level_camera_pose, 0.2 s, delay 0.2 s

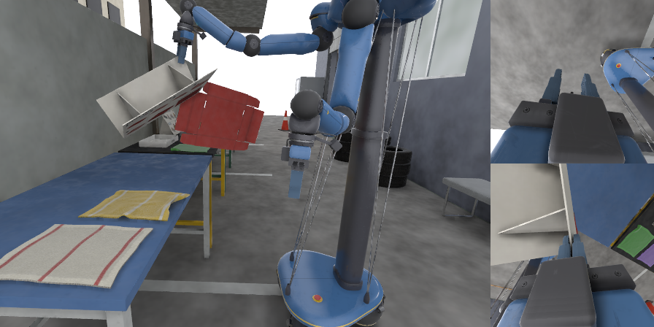R -300 -136 1273, -19 98 0, -64 -12 76, 8. L 137 246 651, -7 99 -7, 21 9 97, 40. Base. Camera 1232, 1 26 97, 100 -3 0
R425466568481598500436488576008 L534561413493599493521509597040 B500500500

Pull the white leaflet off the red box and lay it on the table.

R425466568481598499402481499001
